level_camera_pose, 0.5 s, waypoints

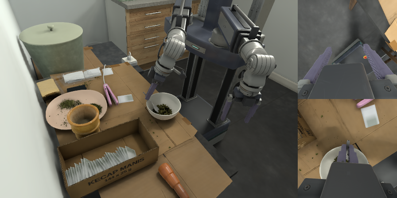R 15 509 617, -35 94 4, 12 0 99, 5. L 356 524 512, 0 100 0, -99 0 10, 80. Camera 608, 2 65 76, 100 -4 0
R504627404465594504512500599005 L589631378500600500401500510080

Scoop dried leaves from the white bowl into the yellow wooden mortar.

R505628404471596504512500599006
